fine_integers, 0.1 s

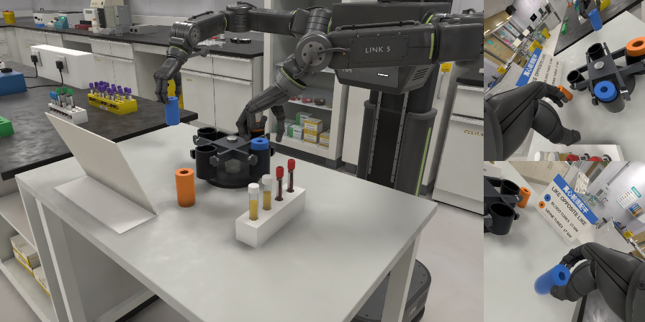R 540 -390 950, 0 -1 -100, 97 26 0, 35, tips 13 15 105, 20 63 106, 6 63 105, -9 35 47, -18 35 43. L 585 53 964, -1 0 -100, -61 80 1, 53, tips 12 -6 104, 20 -72 105, 6 -72 105, -8 -34 55, -17 -32 50. Base. Camera 1102 586 1241, -59 -69 -41, -75 66 -1
54020,-38983,95047,19086,24868,-39,3541,1288,1511,10480,2016,6316,10562,573,6308,10526,-884,3532,4708,-1826,3472,4311,58493,5264,96350,10010,-29707,-67,5301,1202,-636,10448,2033,-7207,10523,559,-7187,10538,-804,-3418,5518,-1746,-3241,5039,0,0,0

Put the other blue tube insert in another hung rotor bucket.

54623,-31137,98509,19093,24896,13,2056,1290,2400,10318,1899,5849,10441,563,5809,10408,-853,3503,4703,-1790,3477,4329,63002,10834,95893,8401,-30274,-20,5290,1209,-668,10447,2031,-7223,10523,562,-7204,10540,-806,-3421,5514,-1775,-3290,4988,4,-11,-5
